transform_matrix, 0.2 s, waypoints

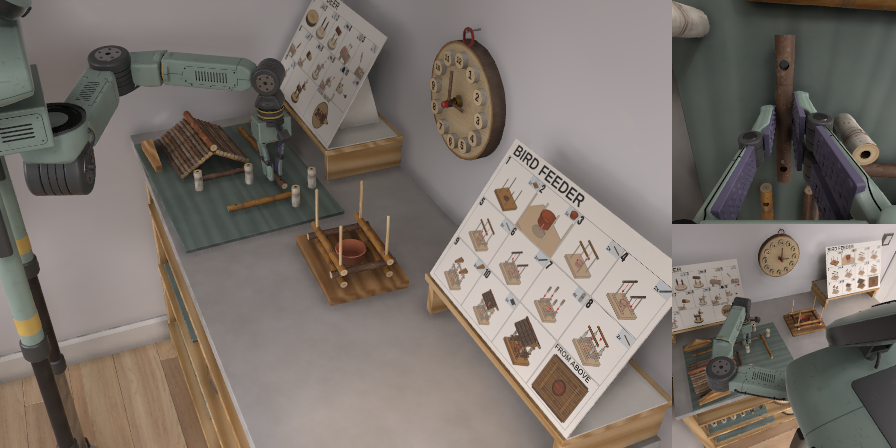R 708 171 37, 0 0 -100, -100 -9 0, 14. Base. Camera 233 -1357 982, 32 76 -57, 92 -38 1
matrix: 0.092 -0.996 0.004 0.708 -0.996 -0.092 0.000 0.171 0.000 -0.004 -1.000 0.037; gripper: 0.014
base: 0.000 0.000 0.000

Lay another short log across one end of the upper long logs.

matrix: 0.139 -0.990 0.004 0.709 -0.990 -0.139 0.000 0.156 0.000 -0.004 -1.000 0.076; gripper: 0.008
